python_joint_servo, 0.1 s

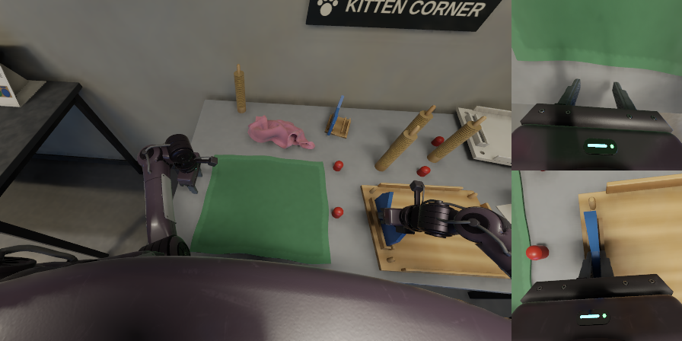R joints -29 62 4 108 -45 -30 79, 395 -399 61, 38 1 -93, 3 -100 1, 12. L joints 15 -5 27 80 -84 -101 -31, 466 262 42, 1 0 -100, -100 0 -1, 61. Torso joints 793. Base. Camera 119 7 729, 52 5 -85, 10 -100 0
right.servo_j([-0.504, 1.075, 0.076, 1.886, -0.793, -0.530, 1.374])
right.gripper.move(0.012)
left.servo_j([0.267, -0.088, 0.463, 1.394, -1.462, -1.763, -0.546])
left.gripper.move(0.061)
torso.move(0.793)
base.move(0.000, 0.000, 0.000)

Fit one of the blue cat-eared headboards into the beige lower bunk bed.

right.servo_j([-0.483, 1.057, 0.039, 1.858, -0.767, -0.531, 1.343])
right.gripper.move(0.000)
left.servo_j([0.271, -0.088, 0.461, 1.389, -1.459, -1.766, -0.546])
torso.move(0.792)
